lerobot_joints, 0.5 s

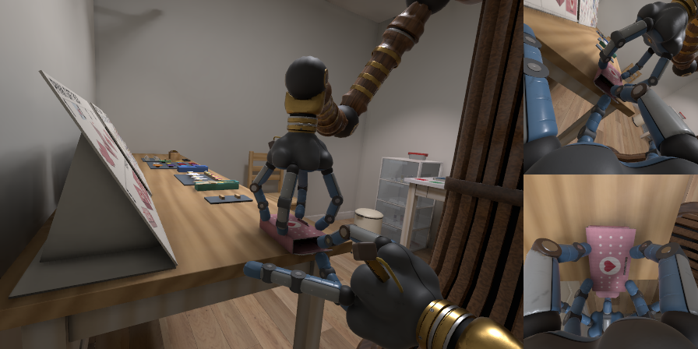R joints 45 27 -83 100 27 -102 -97, 572 -93 43, 0 0 -100, -76 65 0, 95, tips 0 -60 178, 55 4 178, 2 55 178, -57 -10 178. L joints 54 26 -89 54 132 -73 56, 571 20 22, 5 -100 -1, 0 -1 100, 8, tips 0 13 179, 143 0 160, 0 -14 179, -146 0 158. Torso joints 496. Camera 841 352 211, -39 -91 -15, -92 38 7
{"right_j1.pos": 45.4, "right_j2.pos": 26.9, "right_j3.pos": -83.0, "right_j4.pos": 99.9, "right_j5.pos": 27.1, "right_j6.pos": -101.9, "right_j7.pos": -96.9, "right_grip.pos": 48, "right_thumb_x.pos": 0.0, "right_thumb_y.pos": -59.6, "right_thumb_z.pos": 177.9, "right_index_x.pos": 55.0, "right_index_y.pos": 4.3, "right_index_z.pos": 178.0, "right_middle_x.pos": 1.8, "right_middle_y.pos": 54.5, "right_middle_z.pos": 177.7, "right_ring_x.pos": -56.7, "right_ring_y.pos": -9.5, "right_ring_z.pos": 178.2, "left_j1.pos": 54.3, "left_j2.pos": 26.3, "left_j3.pos": -89.1, "left_j4.pos": 53.8, "left_j5.pos": 131.6, "left_j6.pos": -72.8, "left_j7.pos": 56.5, "left_grip.pos": 4, "left_thumb_x.pos": 0.0, "left_thumb_y.pos": 13.3, "left_thumb_z.pos": 178.9, "left_index_x.pos": 143.3, "left_index_y.pos": -0.1, "left_index_z.pos": 160.0, "left_middle_x.pos": -0.3, "left_middle_y.pos": -14.4, "left_middle_z.pos": 179.3, "left_ring_x.pos": -145.9, "left_ring_y.pos": 0.1, "left_ring_z.pos": 157.5, "t1.pos": 496.4}

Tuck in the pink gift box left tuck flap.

{"right_j1.pos": 45.4, "right_j2.pos": 26.7, "right_j3.pos": -83.0, "right_j4.pos": 99.4, "right_j5.pos": 27.2, "right_j6.pos": -101.4, "right_j7.pos": -97.1, "right_grip.pos": 41, "right_thumb_x.pos": 0.0, "right_thumb_y.pos": -50.3, "right_thumb_z.pos": 176.1, "right_index_x.pos": 32.4, "right_index_y.pos": 0.0, "right_index_z.pos": 171.8, "right_middle_x.pos": -0.3, "right_middle_y.pos": 33.9, "right_middle_z.pos": 171.9, "right_ring_x.pos": -34.9, "right_ring_y.pos": -0.4, "right_ring_z.pos": 172.5, "left_j1.pos": 52.5, "left_j2.pos": 25.1, "left_j3.pos": -87.5, "left_j4.pos": 54.9, "left_j5.pos": 132.0, "left_j6.pos": -72.0, "left_j7.pos": 57.0, "left_grip.pos": 4, "left_thumb_x.pos": 0.0, "left_thumb_y.pos": 13.6, "left_thumb_z.pos": 178.8, "left_index_x.pos": 145.9, "left_index_y.pos": -0.1, "left_index_z.pos": 157.6, "left_middle_x.pos": -0.2, "left_middle_y.pos": -12.8, "left_middle_z.pos": 178.9, "left_ring_x.pos": -146.5, "left_ring_y.pos": 0.1, "left_ring_z.pos": 157.5, "t1.pos": 496.0}
